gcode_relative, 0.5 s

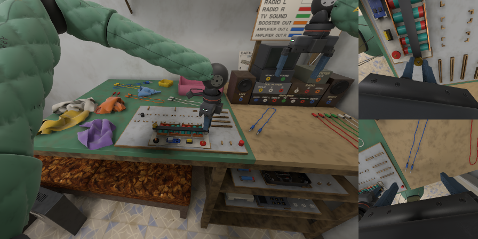R 727 -307 1087, 0 0 -100, 0 -100 0, 110. L 613 -9 884, 0 0 -100, 95 -31 0, 22. Base. Camera 148 16 1231, 80 17 -57, 21 -98 0

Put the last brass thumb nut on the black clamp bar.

T1 G91 G1 X-0.1 Y-0.3 Z0.0
T2 G91 G1 X0.0 Y0.7 Z-0.3 A0.0 B-0.1 C-29.7 S0.0
